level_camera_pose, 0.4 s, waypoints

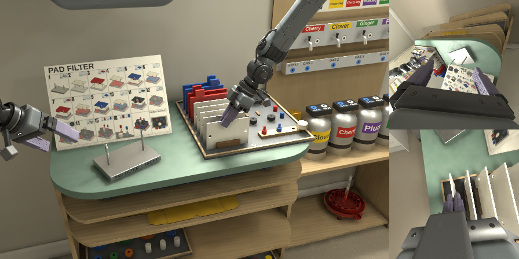R 93 626 1099, -54 83 -15, -27 0 96, 7. L -347 491 779, 49 73 47, -87 43 25, 94. Base. Camera 735, -1 51 86, 100 1 0
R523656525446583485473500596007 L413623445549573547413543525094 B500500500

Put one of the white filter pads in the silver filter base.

R523656525446583485473500596000
